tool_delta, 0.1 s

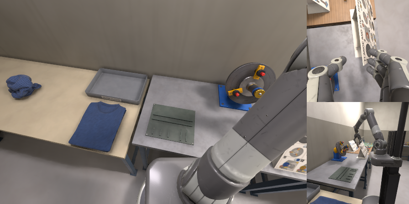R 713 532 317, 33 94 -11, -37 2 -93, 62, tips 0 -46 176, 30 40 178, 0 40 178, -30 40 178. Base. Head 0 54. Camera 1693, 0 81 59, 100 0 0

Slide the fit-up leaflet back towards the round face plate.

R514491500472507479497t500503500i500501500m500501500r500501500 B500500500
